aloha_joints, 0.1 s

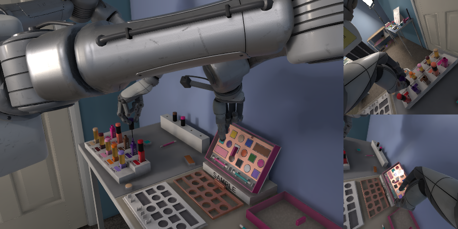R joints 86 86 -93 122 -110 40 -137, 524 -260 250, -1 0 -100, 92 39 -1, 14, tips 15 30 134, 17 72 136, 7 47 80, -11 43 71. L joints 98 34 -118 82 -49 86 27, 504 119 181, -2 5 -100, 93 -37 -4, 9, tips 16 -36 135, 26 -63 136, 6 -59 135, -11 -46 60. Torso joints 791. Camera -79 -683 614, 64 66 -39, 71 -71 -3
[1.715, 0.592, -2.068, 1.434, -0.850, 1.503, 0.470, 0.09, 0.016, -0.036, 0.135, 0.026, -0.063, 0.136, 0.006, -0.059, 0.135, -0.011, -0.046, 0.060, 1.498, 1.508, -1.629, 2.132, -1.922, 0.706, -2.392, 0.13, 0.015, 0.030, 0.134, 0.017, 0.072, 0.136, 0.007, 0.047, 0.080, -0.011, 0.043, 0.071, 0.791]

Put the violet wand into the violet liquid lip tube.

[1.697, 0.582, -2.071, 1.424, -0.859, 1.490, 0.468, 0.00, 0.017, -0.054, 0.129, 0.023, -0.050, 0.131, 0.006, -0.054, 0.133, -0.011, -0.046, 0.061, 1.498, 1.508, -1.629, 2.132, -1.922, 0.707, -2.391, 0.13, 0.015, 0.029, 0.134, 0.016, 0.071, 0.136, 0.007, 0.047, 0.080, -0.011, 0.043, 0.071, 0.791]
